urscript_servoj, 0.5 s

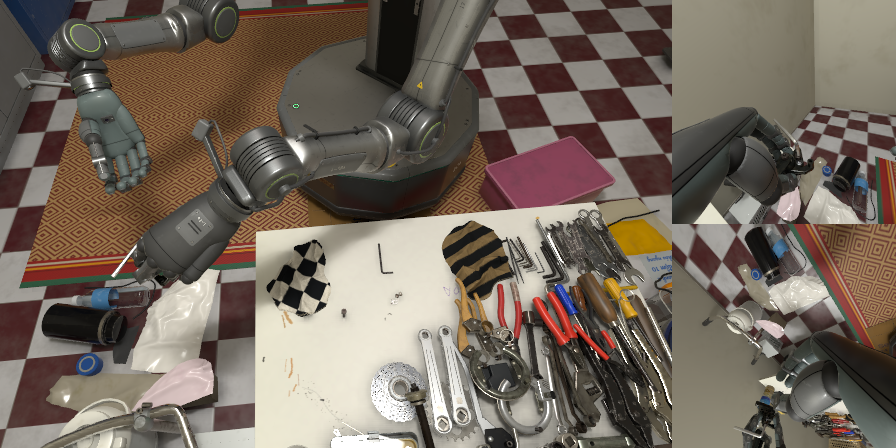R joints 25 6 90 49 -79 131, 715 -80 248, 48 88 0, 0 0 -100, 18, tips 18 38 148, 25 74 149, 5 73 149, -15 75 145, -33 77 130. L joints 28 3 94 19 -67 20, 749 114 249, 19 -46 -87, -98 -5 -19, 25, tips 17 -30 148, 27 -73 149, 8 -73 148, -12 -51 66, -26 -50 60. Torso joints 392. Camera 807 519 830, -40 -34 -85, -64 77 -1
servoj([0.4323, 0.1096, 1.5720, 0.8471, -1.3742, 2.2947]) # right
rq_move(214) # right
set_thumb([0.018, 0.038, 0.148]) # right
set_index([0.025, 0.074, 0.149]) # right
set_middle([0.005, 0.073, 0.149]) # right
set_ring([-0.015, 0.075, 0.145]) # right
set_little([-0.033, 0.077, 0.130]) # right
servoj([0.4847, 0.0541, 1.6416, 0.3252, -1.1711, 0.3547]) # left
rq_move(200) # left
set_thumb([0.017, -0.030, 0.148]) # left
set_index([0.027, -0.073, 0.149]) # left
set_middle([0.008, -0.073, 0.148]) # left
set_ring([-0.012, -0.051, 0.066]) # left
set_little([-0.026, -0.050, 0.060]) # left
set_torso([0.392])

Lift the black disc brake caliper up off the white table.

servoj([0.5095, 0.0422, 1.4283, 0.7977, -1.3188, 2.2490]) # right
servoj([0.5811, 0.0179, 1.5300, 0.4435, -1.1945, 0.2104]) # left
rq_move(233) # left
set_thumb([0.020, -0.070, 0.132]) # left
set_index([0.024, -0.050, 0.140]) # left
set_middle([0.007, -0.057, 0.140]) # left
set_ring([-0.012, -0.051, 0.067]) # left
